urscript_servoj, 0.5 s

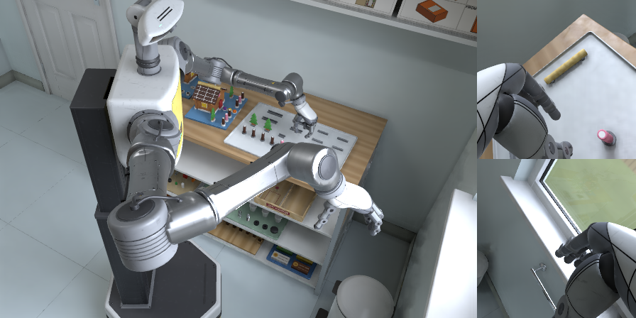R joints 78 108 -66 128 86 -61 46, 544 -444 495, 0 0 -100, 100 0 0, 104, tips 9 -10 133, 25 112 135, 7 113 135, -11 113 131. L joints 20 49 -28 102 52 -65 1, 613 353 94, -9 8 -99, -84 52 12, 19, tips 15 -26 134, 16 -75 135, 7 -47 80, -11 -44 71. Torso joints 843. Base. Camera 251 -1039 1265, 5 72 -69, 100 -3 4
servoj([1.3642, 1.8815, -1.1495, 2.2295, 1.4942, -1.0652, 0.7993]) # right
rq_move(0) # right
set_thumb([0.009, -0.010, 0.133]) # right
set_index([0.025, 0.112, 0.135]) # right
set_middle([0.007, 0.113, 0.135]) # right
set_ring([-0.011, 0.113, 0.131]) # right
servoj([0.3569, 0.8623, -0.4826, 1.7766, 0.8998, -1.1272, 0.0192]) # left
rq_move(208) # left
set_thumb([0.015, -0.026, 0.134]) # left
set_index([0.016, -0.075, 0.135]) # left
set_middle([0.007, -0.047, 0.080]) # left
set_ring([-0.011, -0.044, 0.071]) # left
set_torso([0.843])
set_base([0.000, 0.000, 0.0000])

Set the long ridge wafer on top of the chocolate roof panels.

servoj([1.3642, 1.8833, -1.1495, 2.2304, 1.4959, -1.0638, 0.7986]) # right
servoj([0.5308, 0.6344, -0.5750, 1.5082, 0.7938, -1.0186, 0.0177]) # left
rq_move(209) # left
set_thumb([0.014, -0.026, 0.134]) # left
set_middle([0.007, -0.047, 0.081]) # left
set_base([0.000, 0.000, 0.0003])
